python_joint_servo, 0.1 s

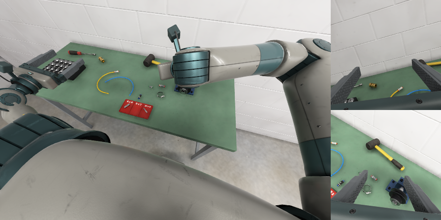R joints 89 5 -82 133 -138 103 85, 504 133 1110, 71 35 -61, 51 -86 10, 90. L joints -12 24 73 136 -105 69 -24, 398 603 1118, 99 9 -7, 8 -99 -13, 128. Torso joints 715. Camera 117 25 1424, 48 17 -86, 34 -94 0
right.servo_j([1.556, 0.082, -1.431, 2.317, -2.412, 1.805, 1.488])
right.gripper.move(0.090)
left.servo_j([-0.206, 0.427, 1.268, 2.371, -1.834, 1.206, -0.425])
left.gripper.move(0.128)
torso.move(0.715)

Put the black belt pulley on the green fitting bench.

right.servo_j([1.572, 0.038, -1.576, 2.267, -2.351, 1.884, 1.838])
right.gripper.move(0.079)
left.servo_j([-0.206, 0.436, 1.270, 2.374, -1.834, 1.208, -0.416])
torso.move(0.712)
